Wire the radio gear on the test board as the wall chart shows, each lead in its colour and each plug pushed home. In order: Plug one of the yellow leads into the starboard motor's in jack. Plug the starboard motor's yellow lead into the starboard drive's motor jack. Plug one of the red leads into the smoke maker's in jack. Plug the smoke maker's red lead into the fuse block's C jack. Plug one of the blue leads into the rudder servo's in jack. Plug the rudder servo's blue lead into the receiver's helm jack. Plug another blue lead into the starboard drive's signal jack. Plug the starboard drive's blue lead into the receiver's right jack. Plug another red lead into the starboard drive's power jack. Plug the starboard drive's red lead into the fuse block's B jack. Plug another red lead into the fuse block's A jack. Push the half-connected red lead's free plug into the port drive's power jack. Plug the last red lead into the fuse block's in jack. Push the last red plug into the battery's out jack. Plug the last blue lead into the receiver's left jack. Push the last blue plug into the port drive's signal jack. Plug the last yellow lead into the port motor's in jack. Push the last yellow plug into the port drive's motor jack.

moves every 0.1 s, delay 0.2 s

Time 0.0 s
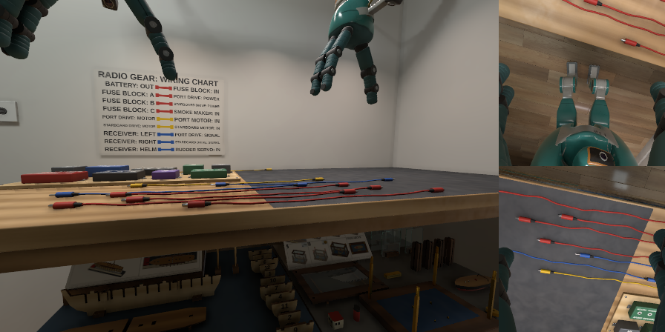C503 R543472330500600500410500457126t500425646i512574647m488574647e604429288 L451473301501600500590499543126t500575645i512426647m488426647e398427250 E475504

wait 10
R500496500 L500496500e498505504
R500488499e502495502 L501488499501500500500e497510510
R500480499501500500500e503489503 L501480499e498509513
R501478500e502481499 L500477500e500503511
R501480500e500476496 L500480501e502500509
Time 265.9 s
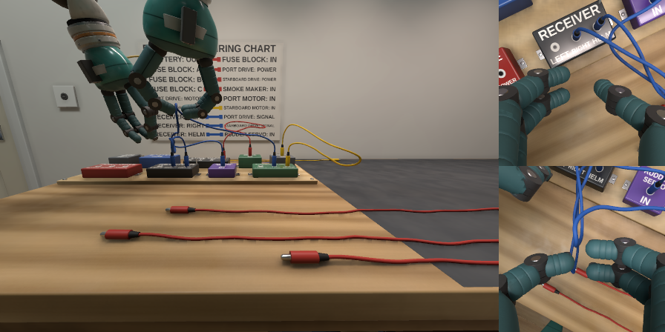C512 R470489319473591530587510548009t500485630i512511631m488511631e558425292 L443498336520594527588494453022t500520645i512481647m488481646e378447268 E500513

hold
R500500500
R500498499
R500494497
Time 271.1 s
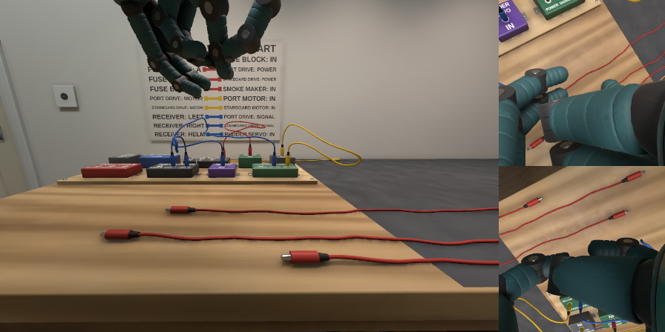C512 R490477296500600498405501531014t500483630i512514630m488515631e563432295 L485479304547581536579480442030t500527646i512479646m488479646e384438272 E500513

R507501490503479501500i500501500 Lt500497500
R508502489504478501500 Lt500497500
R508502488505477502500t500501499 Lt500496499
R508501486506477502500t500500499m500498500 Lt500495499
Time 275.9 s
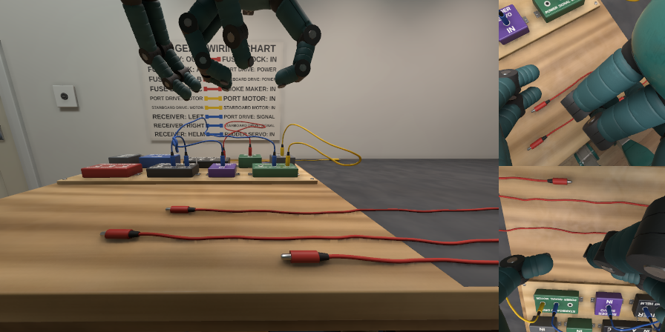C512 R500483299502600493400501490049t500467630i512532631m488532631e572439296 L486479302545580540579485441079t500549645i512453646m488453647e386437273 E500513

R509501513
R513501514
R516501514e512501498
R516500513500499500500e513499496
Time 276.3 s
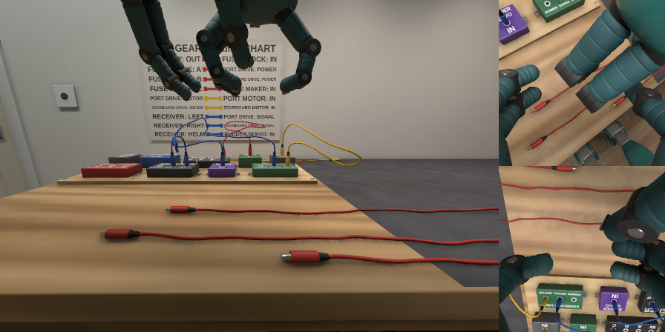C512 R503484305502600493400501491049t500467630i512532631m488532631e574441296 L486479302545580540579485441079t500549645i512453647m488453647e386437273 E500513

R515500509500497500500t500504499i500496499m500496499 L499500501t500497500i500504500m500504500
R513499502501491500500t500511499i500488499m500488499 L497500502499500500500t500489500i500512500m500512500
R510498496501485501500 L495500502498500500500i500512500
R508497493501483501500t500513500i500488500m500488500 L495500502498500499500t500491500i500512500m500512500
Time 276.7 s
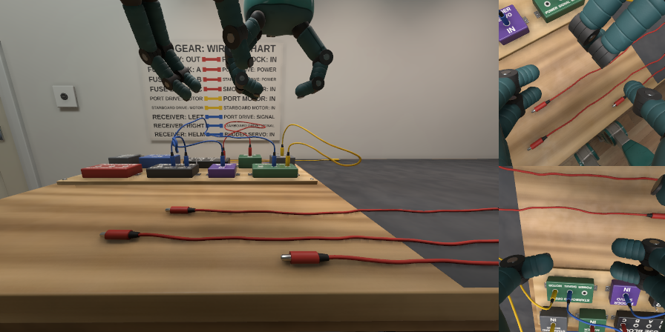C512 R510484310502600493401501489047t500467630i512532631m488532631e579441295 L486479302545580540579485441078t500549645i512453646m488453647e385437273 E500513

R508498491501482501500t500509500i500495500m500495500 L495501503498500499500t500489500i500512500m500512500
R507498490502482501500t500507500i500495500m500495500 L495501503498500499500t500489500i500512500m500512500
R507498490502482501500t500496500i500499500m500499500e510494494 L495500503498501500500t500489500i500511500m500512500e497501496
R507497490501482501500t500497498i500495498m500495498e510488492 L495500503498501500500t500490500i500505500m500506500
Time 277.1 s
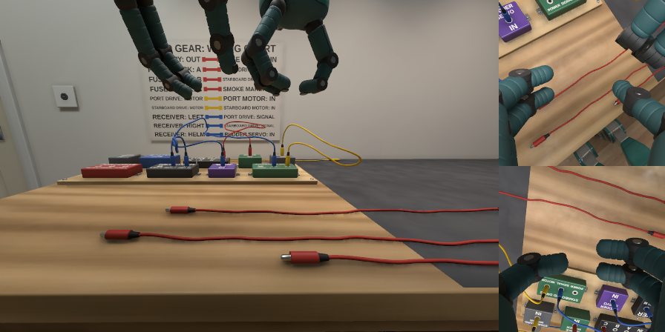C512 R514483307501600496407500464021t500481629i512519631m488519631e583442294 L484479303546581537579482442052t500536645i512468647m488467647e383438271 E500513

R508497490501482501500t500499500i500497500m500497500e511493493 L495500502498500499500t500496500i500504500m500504500
R506497490501482501500t500503499i500497499m500497499e509497495 L495500502498500499500t500496500
R505499489500482501500t500509497i500494498m500494498 L495501503498500500500t500497499i500504499m500505499
R503498488500482500500t500501500i500499500m500499500 Lt500498500i500501500m500501500
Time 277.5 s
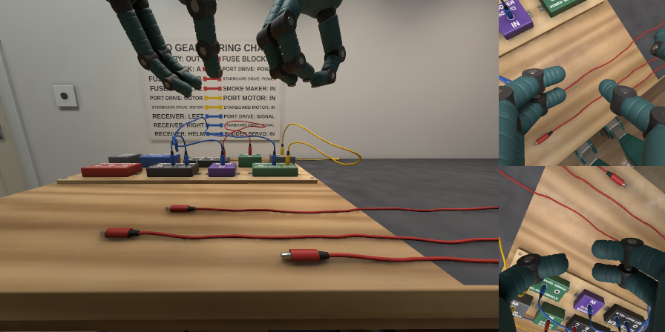C512 R519485307500600499420500440018t500480628i512515630m488515630e590442295 L483482308547581535579480442030t500524645i512477647m488477647e383441273 E500513

R500498488500482500500t500504499i500497499m500496499 L499500500t500497499i500503499m500503499
R498498487500482500500t500499503i500502502m500503502 Lt500500501i500499500m500499500
R497498486500482500500
R497498486500482500500 Li500499501
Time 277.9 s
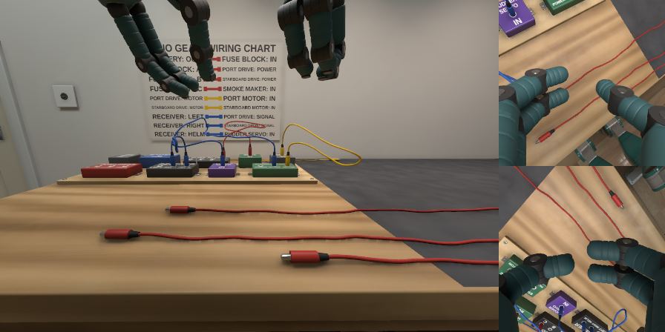C512 R519481298500600500440500420010t500485628i512512629m488512629e590440290 L480479305547582533579479442025t500522645i512479646m488480647e381439268 E500513

R497499486499482500500t500499500
R497499486499482500500i500501500
R498498487500482500500
R498498487500482500500
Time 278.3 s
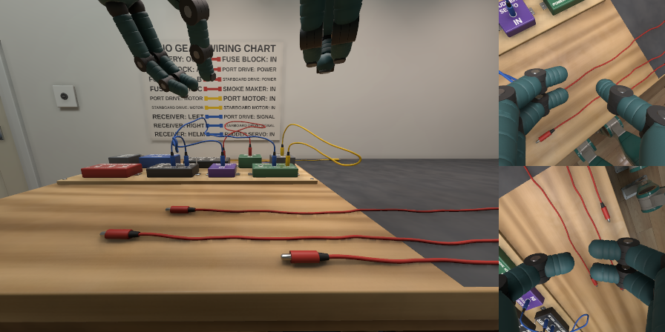C512 R517480292500600500464500407012t500485630i512514631m488515631e589440291 L480479305547582533579479442026t500522646i512479647m488480646e381439268 E500513

R497498486500482500500e497496500
R497498486500481500500e498489497
R498498487500483499500e497488497
R499499492500490500500e500494498
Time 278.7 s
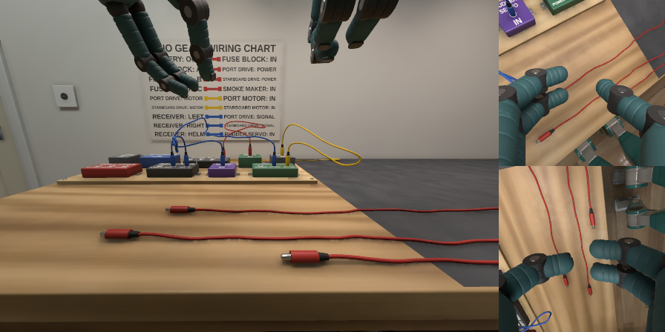C512 R516479286499600500491500400013t500484629i512514631m488515631e588440292 L480479305547582533579479442026t500522646i512479647m488480646e381439269 E500513

hold
hold
hold
hold
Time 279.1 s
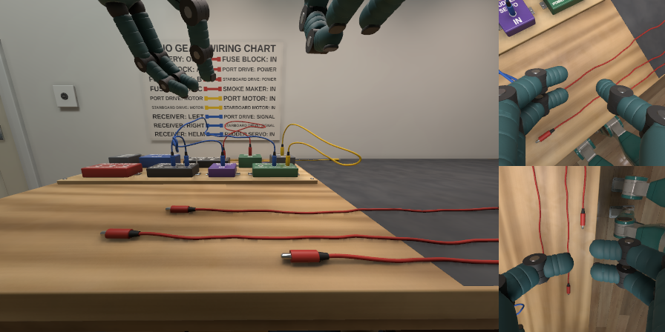C512 R517482286500600500508500400013t500484629i512514631m488515631e589440295 L482483309547582533579479442026t500522646i512479647m488480646e383442272 E500513

B500498500
B500493500
B500488500
B500483501
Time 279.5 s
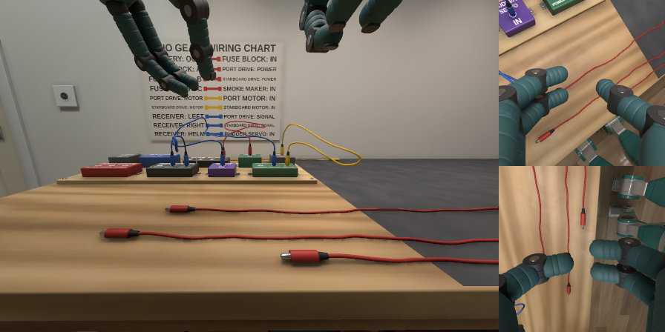C512 R517482286500600500508500400013t500484629i512514631m488515631e590440295 L482482309547582534579479442026t500522646i512479647m488480646e383442272 E500513

R501500500 B501479501
B501475500
B501472500
B500469501
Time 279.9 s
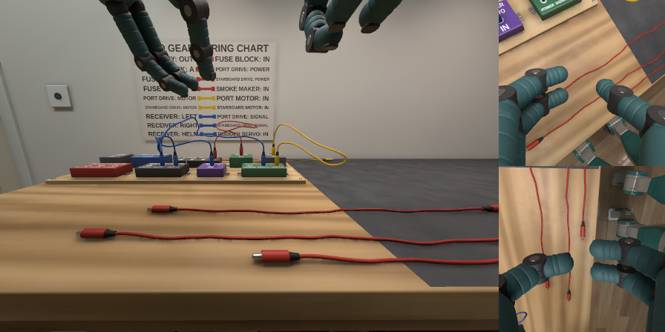C512 R513485289500600500507500400013t500484629i512514631m488515631e585443297 L478485312547582533578479441026t500522646i512479647m488480646e378444277 E500513

B500466501
B501465501
B501464501
B501464501
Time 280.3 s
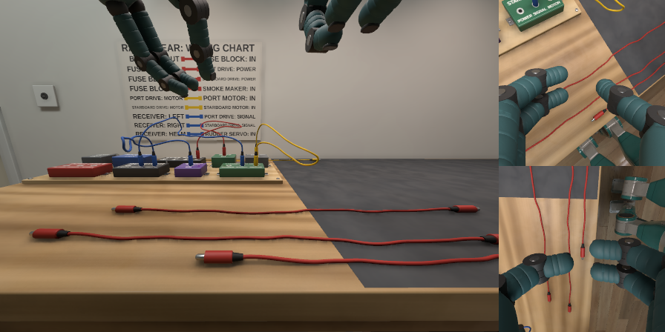C512 R519486288500600500508500400013t500484629i512514631m488515631e591444297 L483486311547582534579479442026t500522646i512479647m488480646e384445274 E500513

B501464501
L500500500 B500465501
B500466501
B501468501
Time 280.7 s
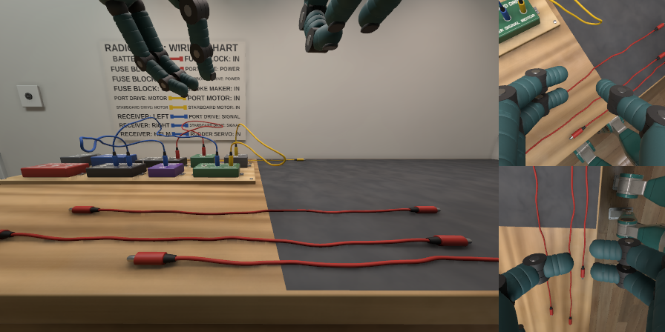C513 R517486284500600500505500400013t500484629i512514631m488515631e588444291 L483486307547582532577479441026t500522646i512479647m488480646e380446273 E500513

B501471500
B500475500
B500479501
B500483501
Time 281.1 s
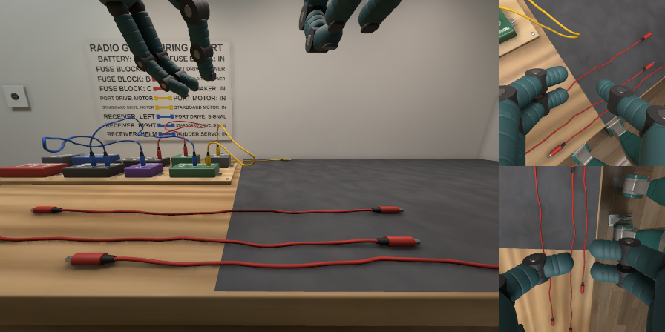C513 R516482285499600500507500400013t500484629i512514631m488515631e588440293 L481483308547582533578479442026t500522646i512479647m488480646e381442272 E500513

B501487500
B501492500
hold
hold
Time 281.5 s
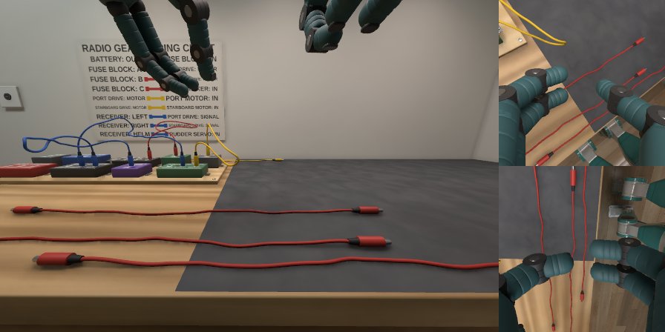C513 R517484284499600500507500400013t500484629i512514631m488515631e589442292 L482484307547582533578479441026t500522646i512479647m488480646e382444271 E500513

hold
hold
hold
hold
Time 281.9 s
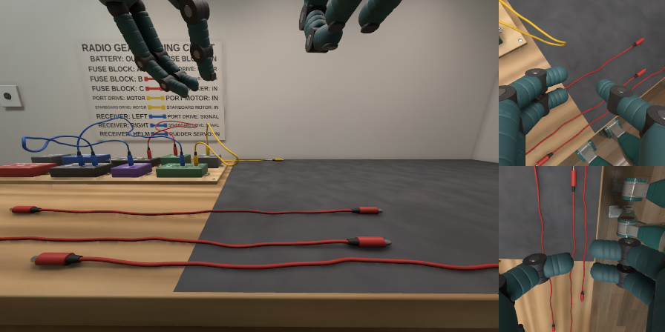C513 R517484283500600500507500400013t500484629i512514631m488515631e589442292 L482484307547582533578479441026t500522646i512479647m488479646e382444271 E500513

hold
R495522499
R491544498
R489552497
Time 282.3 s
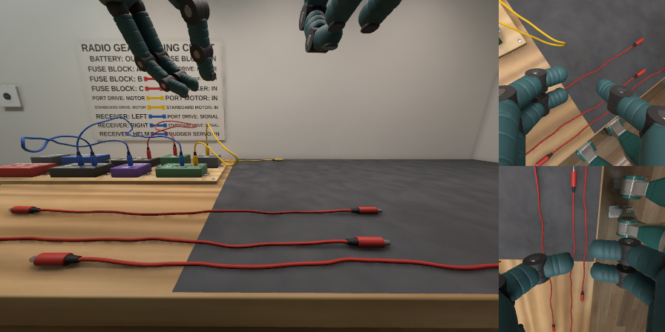C513 R516485286499600501507501400013t500484629i512514631m488515631e589442294 L481484308547582533579479442026t500522646i512479647m488480646e382444272 E500513

R488551497e488525510
R488551497
R490547497
R494529498
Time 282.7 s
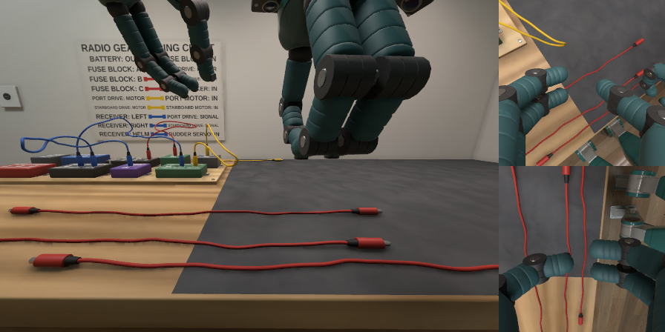C513 R510508283500600500507500400013t500484629i512514631m488515631e583453297 L480484307547582533579479442026t500522646i512479647m488480646e381443271 E500513

R498508500
hold
hold
R500511499500499500500
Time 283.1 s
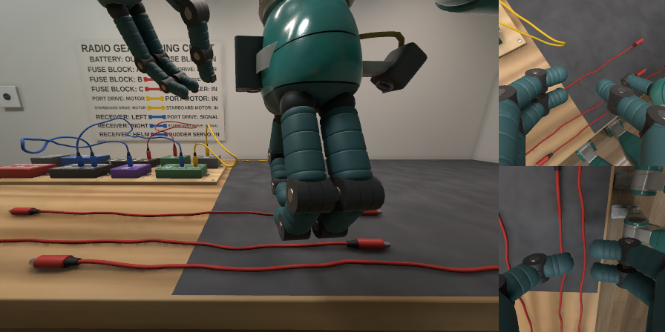C513 R508518283500600500507500400013t500484629i512514631m488515631e580461300 L480484307547582533578479442026t500522646i512479647m488480646e381444271 E500513

R500522499
R501523499
R501520499500499500500
R500516499
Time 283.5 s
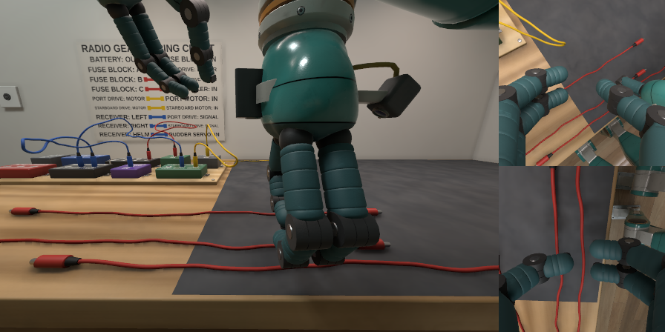C513 R508524282500600500508500400013t500484629i512514631m488515631e580464300 L480484307547582533578479442026t500522646i512479647m488480646e381444271 E500513

R500512499
R500508500
R500506500
hold
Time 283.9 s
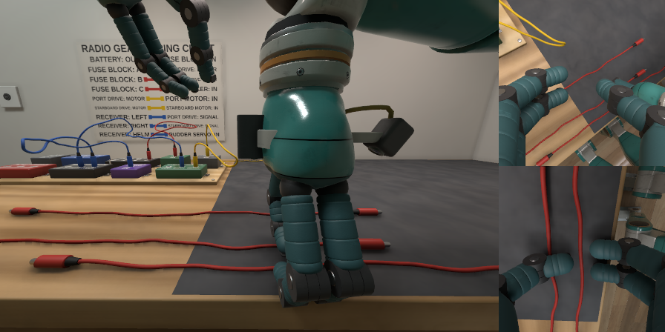C513 R508531282500600500509500400013t500484629i512514631m488515631e580469300 L480484307547582533578479442026t500522646i512479647m488480646e381444271 E500513

hold
R500502500
Rt500504500i500496500m500496500
Rt500505500m500495500
Ri500495500
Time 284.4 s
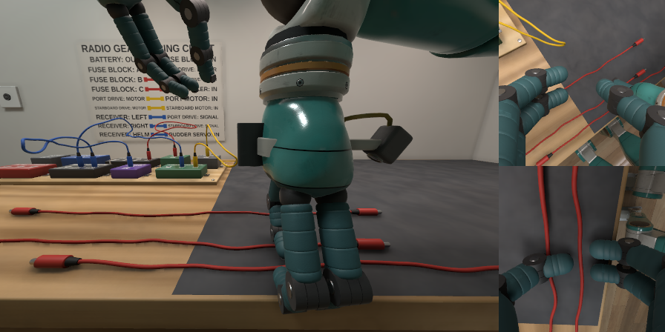C513 R508532282500600500509500400013t500484629i512514630m488514630e580470300 L480484307547582533578479442026t500522646i512479647m488480646e381444271 E500513

Rt500504500i500496500m500496500
Ri500496501m500496501
Rt500503501i500496501m500496501
Rt500503501i500496501m500496501
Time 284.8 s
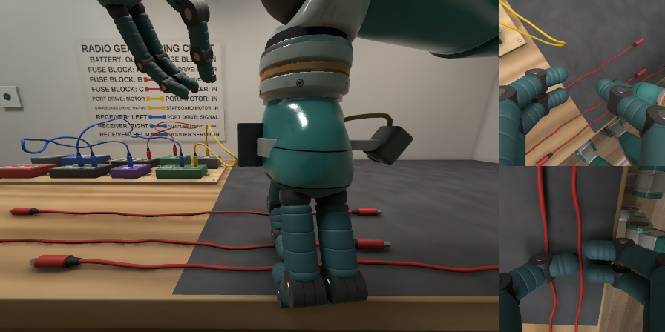C513 R508532282500600500509500400003t500490629i512509630m488509630e580470300 L480484307547582533578479442026t500522646i512479647m488480646e381444271 E500513

Rt500504500i500495500m500495500
Rt500504500i500495500m500495500
Rt500504500i500495500m500495500
Rt500500499i500497500m500497500
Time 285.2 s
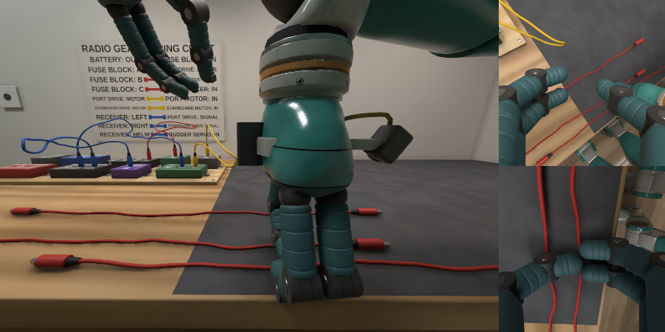C513 R508532282500600500509500400000t500492630i512506631m488506631e580470300 L480484307547582533578479442026t500522646i512479647m488479646e381444271 E500513

Rt500502498i500498498m500498498
Rt500505496i500496497m500496497
Rm500496497
Ri500496498
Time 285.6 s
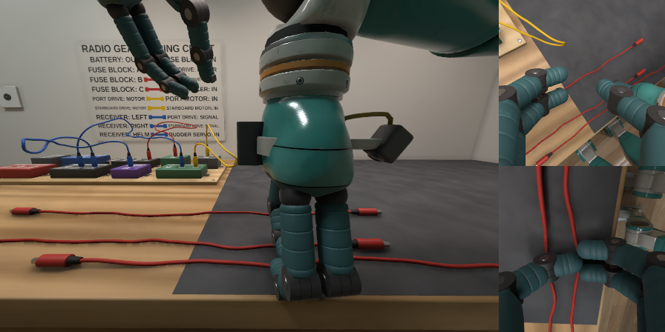C513 R508532282500600500509500400000t500492630i512504631m488504631e580470300 L480484307547582533578479442026t500522646i512479647m488480646e381444271 E500513

R500498501m500496498
R500493501
R500488500
R500484500500501500500
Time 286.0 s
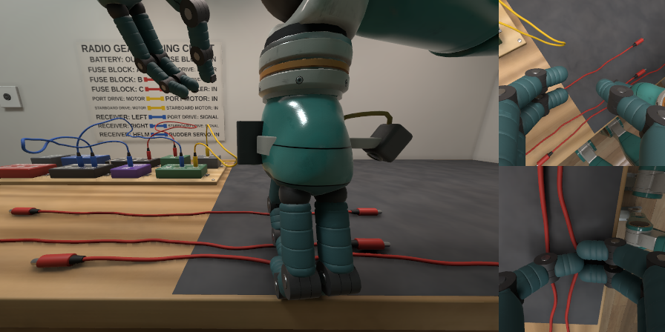C513 R508531282500600500509500400000t500493629i512504630m488504630e580470300 L480484307547582533578479442026t500522646i512479647m488480646e381444271 E500513

R500479500500508501500
R501474500500514502500e507480498
R501470500500517503500
R500467500500518503500
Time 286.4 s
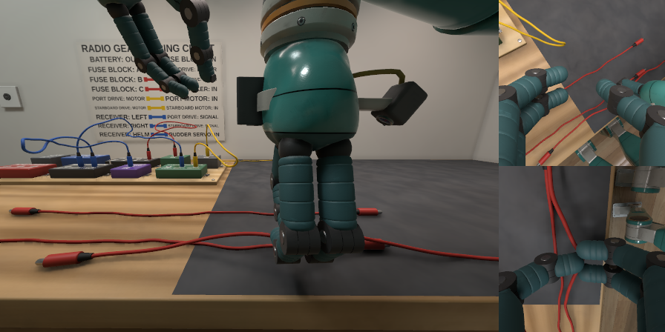C513 R508523282499600500501500400000t500493629i512504630m488504630e580466300 L480484307547582533578479442026t500522646i512479647m488480646e381444271 E500513

R500466501500518502500
R500467501499518502500
R500467500500518502500
R501467500500518502500
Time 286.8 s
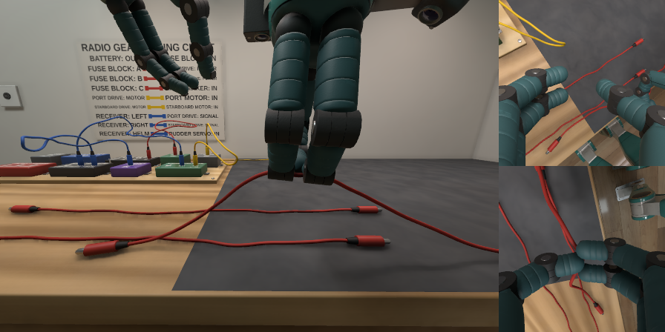C513 R509508284495600501474500403000t500493629i512504630m488504630e584456300 L481484309547582533579479442026t500522646i512479647m488480646e382444272 E500513

R501467500500518503500
R500467500500518503500e504477491
R500467500500518502500e503476491
R500467500500518502500e501476490
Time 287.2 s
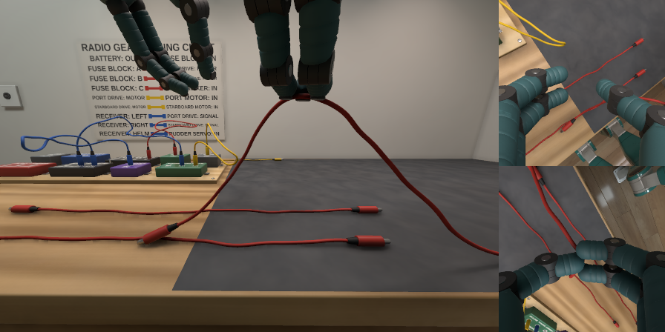C513 R510493283491600503449498414000t500493629i512504630m488504630e586447297 L481484309547582533579479442026t500522646i512479647m488480646e382444272 E500513

R500468500500518502500
R500468501500518503500
R500466501500518503500
R500467500500518502500
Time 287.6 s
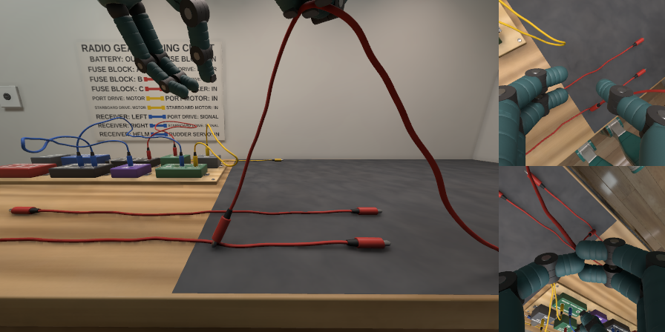C513 R508479282489599506427496432000t500493629i512503630m488504630e586436291 L480484307547582533578479442026t500522646i512479647m488480646e381444271 E500513

R500467500500518502500
R500467500501518502500
R500467500501518502500e499479487
R500467500500518503500e498479486
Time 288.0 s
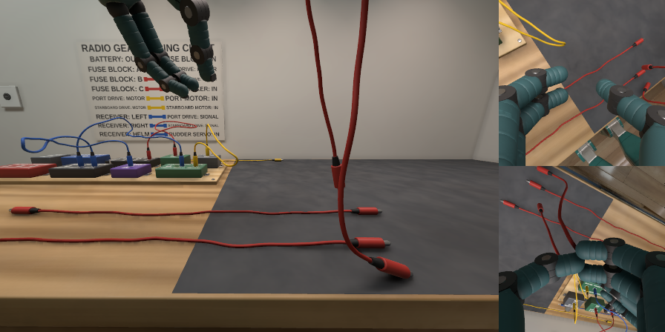C513 R508464282487599509411493455000t500493629i512503630m488504630e586428287 L480484307547582533578479442026t500522646i512479647m488480646e381443271 E500513

R499467500500518503500
R500467500501518502500
R500470500501518502500
R499473500500517503500
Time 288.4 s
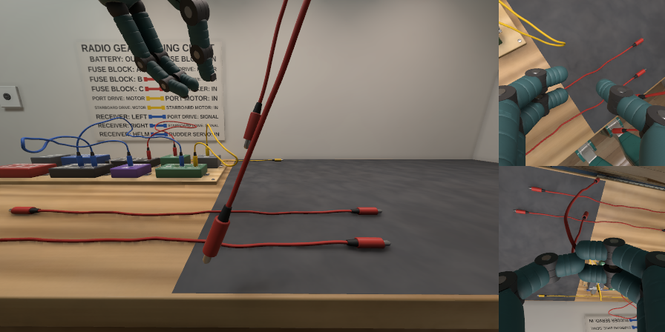C513 R508449282486598513403489481000t500493629i512503630m488504630e585419281 L480484307547582533578479442026t500522646i512479647m488480646e381443271 E500513

R500480500498517503500
R500486500497517504500
R500491501497517504500e503494492
R500494501497518504500e504494492
